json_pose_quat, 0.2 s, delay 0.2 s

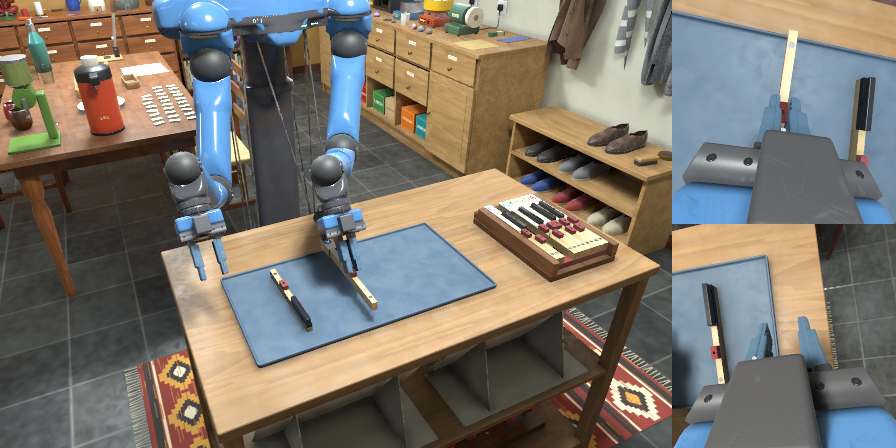R 653 -395 128, 61 1 -79, 2 -100 0, 34. L 708 -100 78, 60 -2 -80, -2 -100 1, 12. Base. Camera 1559 -524 775, -78 35 -52, 43 90 -2
{"right": {"position": [0.653, -0.395, 0.128], "rotation": [0.005, -0.946, -0.009, -0.323], "gripper": 0.034}, "left": {"position": [0.708, -0.100, 0.078], "rotation": [0.008, 0.948, -0.009, 0.317], "gripper": 0.012}, "base": [0.000, 0.000, 0.000]}

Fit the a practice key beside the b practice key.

{"left": {"position": [0.715, -0.045, 0.126], "rotation": [0.008, 0.948, -0.008, 0.317], "gripper": 0.000}}
